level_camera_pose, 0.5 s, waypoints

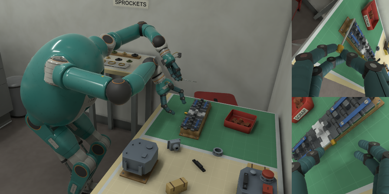R 163 605 1106, 58 80 -17, -73 40 -56, 60, tips 0 -39 146, 12 41 147, -12 34 147. L 194 560 1341, 49 71 -51, 15 -65 -75, 0, tips 0 8 145, 12 -13 146, -12 2 144. Base. Camera 675, 1 45 89, 100 -2 0
R541651526558580483427540444060t500500500i500500500m500500500 L549640585549571449515435425000t500500500i500500500m500500500 B500500500

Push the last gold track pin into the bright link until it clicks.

R531643512563578494430552451090t500485500i500511500m500519500 L542646570548570448514435425000t500489495i500516493m500504498
